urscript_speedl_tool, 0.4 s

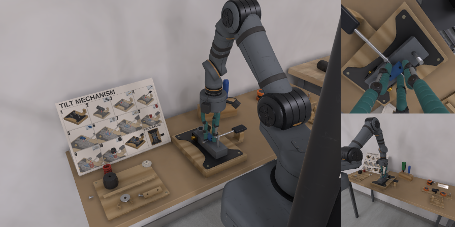R 130 679 928, -2 100 -1, 46 0 -89, 29. Base. Camera 772, -3 52 85, 100 5 0

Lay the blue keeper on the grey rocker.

speedl(in_tool([0.002, 0.000, 0.019, 0.01, 0.01, 0.00]), a=5)
rq_move(215)
set_base([0.000, 0.000, 0.000])
